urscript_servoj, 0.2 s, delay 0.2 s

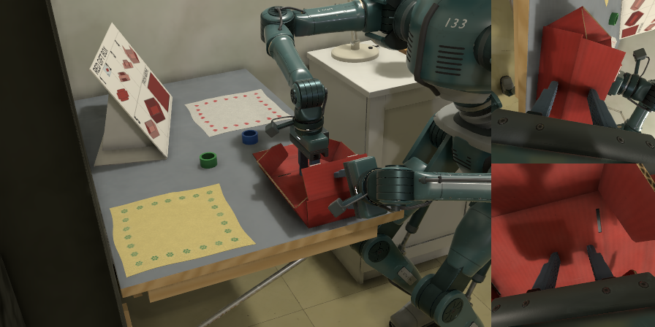R joints 91 21 -104 98 -91 76 -96, 431 -40 795, 0 0 -100, -12 -99 0, 46. L joints 55 53 -62 93 126 -66 16, 454 131 856, -10 -85 -51, -6 -51 86, 51. Torso joints 301. Base. Camera 1049 950 1488, -36 -79 -49, -89 45 -7
servoj([1.5835, 0.3592, -1.8187, 1.7024, -1.5928, 1.3268, -1.6758]) # right
rq_move(148) # right
servoj([0.9588, 0.9207, -1.0782, 1.6230, 2.1926, -1.1564, 0.2715]) # left
rq_move(137) # left
set_torso([0.301])
set_base([0.000, 0.000, 0.0000])

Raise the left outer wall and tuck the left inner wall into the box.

servoj([1.5679, 0.3574, -1.8292, 1.6945, -1.6017, 1.3139, -1.6794]) # right
servoj([0.9040, 0.9212, -1.0510, 1.5521, 2.2491, -1.1880, 0.1700]) # left
rq_move(200) # left
set_base([0.000, 0.000, 0.0001])
